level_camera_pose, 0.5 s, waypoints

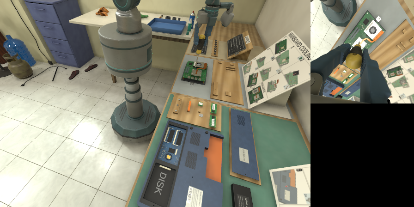R 271 332 794, 0 100 0, 99 0 11, 32. Base. Camera 1360, 1 72 70, 100 -2 0
R568583449500600500599500511032 B500500500

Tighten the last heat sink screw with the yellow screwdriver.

R568582444500600500534500594022 B501500500
